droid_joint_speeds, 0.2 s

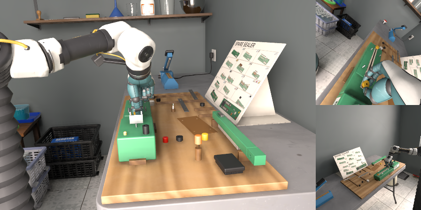R joints 8 35 95 64 -77 -52, 436 -340 89, 0 0 -100, 58 81 0, 8, tips 12 35 123, 25 60 125, 5 56 123, -10 42 56, -22 41 51. Torso joints 397. Base. Camera 29 -969 315, 59 76 -27, 78 -62 -5

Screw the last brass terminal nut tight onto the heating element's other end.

[-0.50, -0.13, 0.56, -1.07, 0.70, 1.80, 1.00, 0.005, 0.005, -0.002, 0.000, -0.005, -0.005, 0.000, 0.000, 0.000, 0.000, 0.000, 0.000, -0.003, 0.008, -0.003, 0.000, 0.000, 0.000, 0.00]
